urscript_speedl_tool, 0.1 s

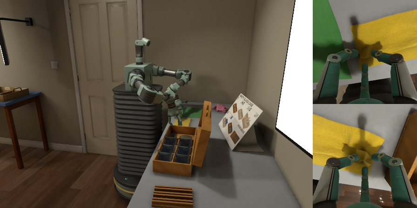R 156 634 1502, 29 95 -7, -46 8 -88, 36, tips 0 -26 147, 23 14 147, -22 13 147. L 201 633 1718, 29 95 -7, 2 -8 -100, 38, tips 0 26 147, 23 -14 146, -24 -14 146. Base. Camera 670, 0 29 96, 100 1 0

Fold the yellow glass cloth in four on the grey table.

speedl(in_tool([0.023, 0.002, -0.046, -0.04, -0.15, 0.10]), a=5) # right
rq_move(198) # right
set_thumb([0.000, -0.028, 0.000]) # right
set_index([0.020, 0.015, 0.000]) # right
set_middle([-0.027, 0.012, -0.001]) # right
speedl(in_tool([0.035, 0.002, -0.044, 0.07, -0.21, -0.09]), a=5) # left
rq_move(201) # left
set_thumb([0.000, 0.000, 0.000]) # left
set_index([-0.010, 0.005, 0.000]) # left
set_middle([0.000, 0.000, 0.000]) # left
set_base([0.000, 0.000, 0.00])
